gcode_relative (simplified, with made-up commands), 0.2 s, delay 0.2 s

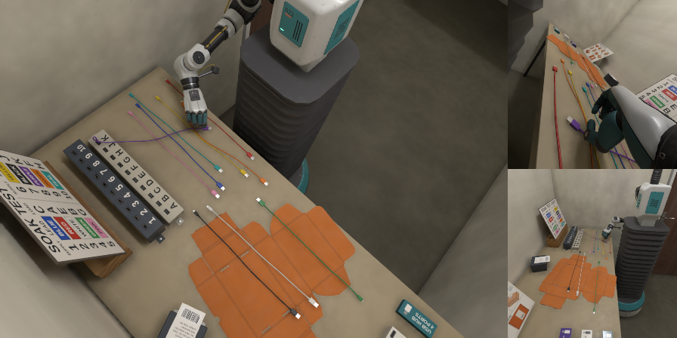R 297 -141 859, 25 35 -90, 42 80 43, 4, tips 17 33 107, 18 61 108, 7 44 73, -10 41 65, -22 39 59. Base. Camera 755 381 2041, -36 -20 -91, -68 73 11

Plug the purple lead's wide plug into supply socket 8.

G91 G1 X-0.3 Y-0.8 Z-2.1 A-3.0 B6.6 C-0.2 S4.0
